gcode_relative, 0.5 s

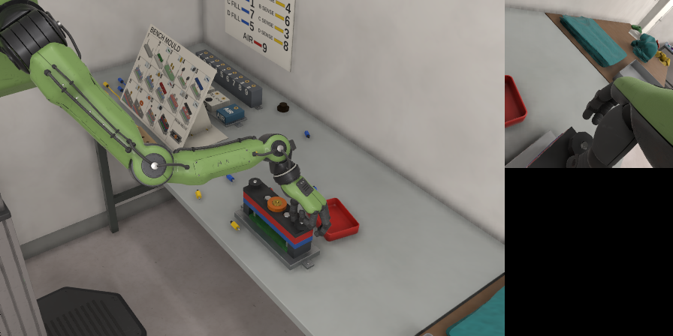R 524 -541 120, -1 0 -100, 33 -94 0, 55, tips 19 8 125, 24 77 125, 6 78 125, -10 40 66. Base. Camera -232 -1293 1085, 49 63 -60, 80 -60 2

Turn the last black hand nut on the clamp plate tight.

G91 G1 X-4.0 Y9.8 Z-1.5 A-3.4 B4.7 C12.6 S42.0
M100 (thumb) -1.5 0.3 0.5
M100 (index) 1.1 1.6 0.6
M100 (middle) 0.0 0.2 0.8
M100 (ring) 0.0 -0.1 0.6
M100 (base) -0.1 0.0 0.0
